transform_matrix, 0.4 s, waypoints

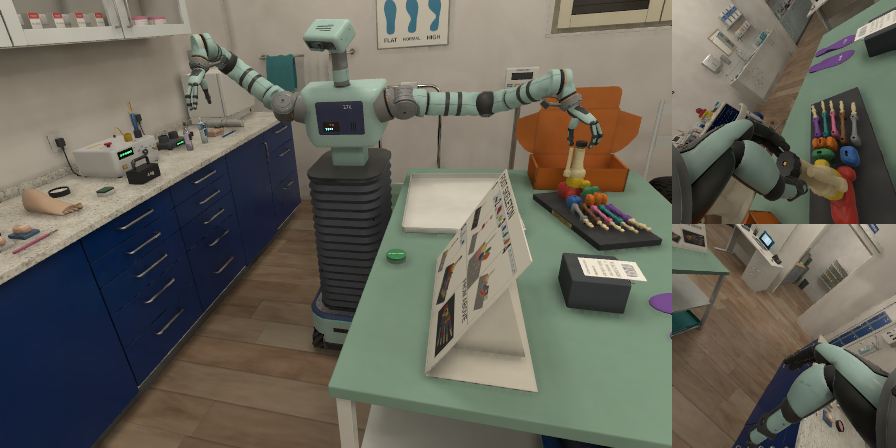R 391 -400 396, 0 0 -100, 100 0 0, 81, tips 13 -10 103, 18 89 104, 3 90 105. L 251 807 215, 1 1 -100, -55 -84 -1, 41, tips 12 -13 105, 18 -66 105, 4 -66 105. Base. Camera 1639 436 600, -86 -27 -44, -27 96 -8
right matrix: 0.001 1.000 0.000 0.391 1.000 -0.001 0.002 -0.400 0.002 0.000 -1.000 0.396; gripper: 0.081; thumb: 0.013 -0.010 0.103; index: 0.018 0.089 0.104; middle: 0.003 0.090 0.105
left matrix: 0.836 -0.549 0.010 0.251 -0.549 -0.836 0.011 0.807 0.002 -0.014 -1.000 0.215; gripper: 0.041; thumb: 0.012 -0.013 0.105; index: 0.018 -0.066 0.105; middle: 0.004 -0.066 0.105
base: 0.000 0.000 0.000

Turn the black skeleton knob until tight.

right matrix: 0.000 1.000 -0.001 0.392 1.000 0.000 0.001 -0.400 0.001 -0.001 -1.000 0.396
left matrix: 0.998 0.054 0.013 0.252 0.054 -0.999 0.011 0.807 0.013 -0.010 -1.000 0.216; middle: 0.004 -0.067 0.106
